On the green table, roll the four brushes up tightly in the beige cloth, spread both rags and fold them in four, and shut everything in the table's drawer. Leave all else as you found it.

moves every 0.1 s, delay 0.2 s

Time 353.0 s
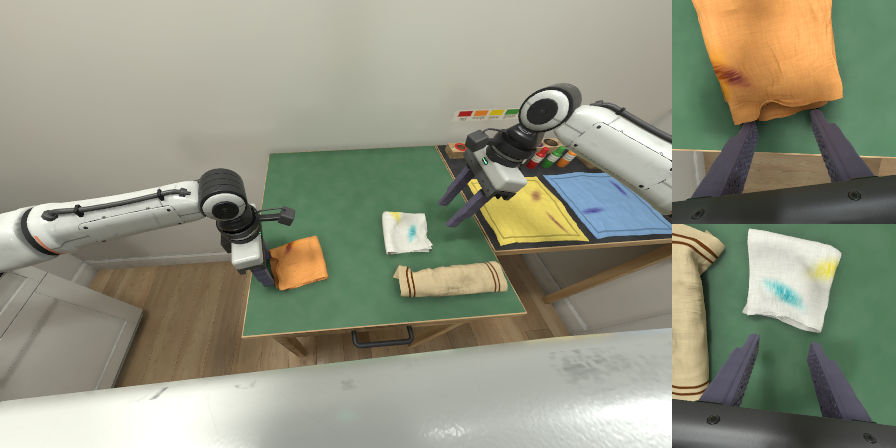C554 R568609337481598500498500600056e622552275 L457628308500600499526499404061e389553277 E494554

L506500502
L506500502
L507499502
L507499502
L506500502
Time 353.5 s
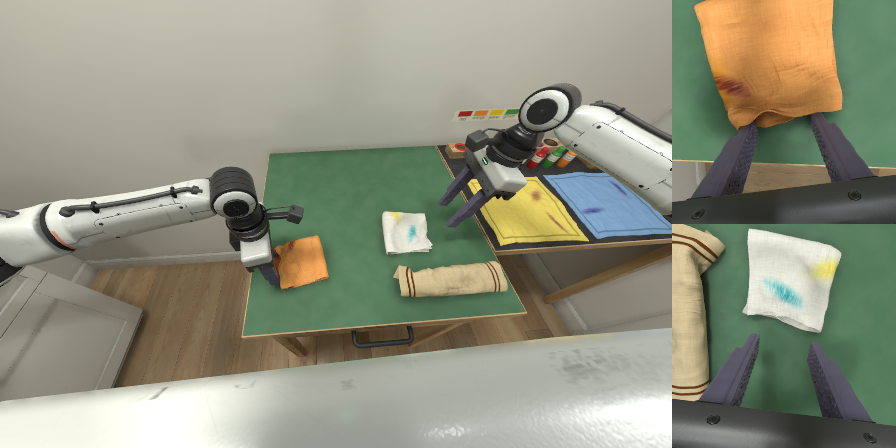C554 R568609337481598500498500600056e622552275 L461628310500600499527499404061e393554280 E494554

L504500501
hold
hold
hold
L495499499
L490498498
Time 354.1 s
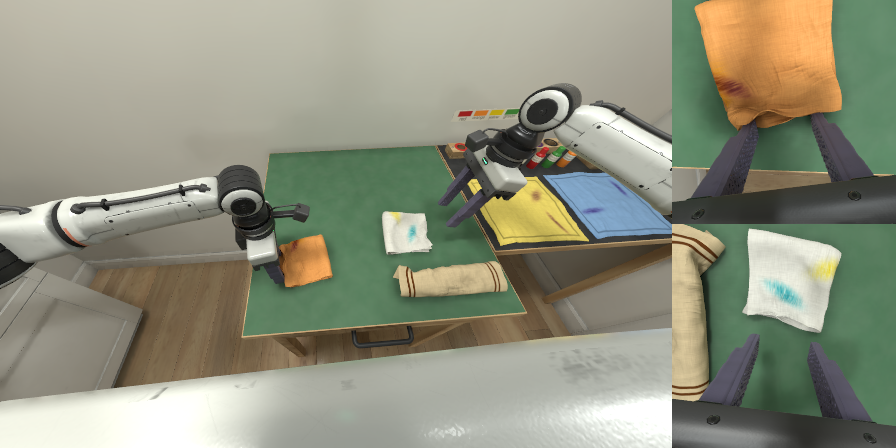C554 R568609337481598500498500600056e622552275 L463628310500600499526499404061e394555281 E494554

L491496498
L494493499e495491499
L498484500e498489502
L501475501
L503473501
